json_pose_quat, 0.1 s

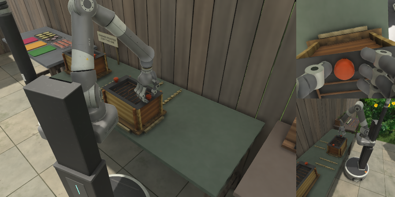R 431 -134 238, 0 0 -100, -85 52 0, 46, tips 0 -36 175, 30 33 178, 0 33 178, -30 33 178. Base. Camera -545 -602 1016, 72 35 -59, 41 -91 -4
{"arm": {"position": [0.431, -0.134, 0.238], "rotation": [0.002, -0.488, 0.873, 0.000], "gripper": 0.046, "thumb": [0.000, -0.036, 0.175], "index": [0.030, 0.033, 0.178], "middle": [0.000, 0.033, 0.178], "ring": [-0.030, 0.033, 0.178]}, "base": [0.000, 0.000, 0.000]}

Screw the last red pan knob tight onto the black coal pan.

{"arm": {"position": [0.434, -0.137, 0.238], "rotation": [0.002, -0.484, 0.875, 0.000], "middle": [0.000, 0.034, 0.178]}}
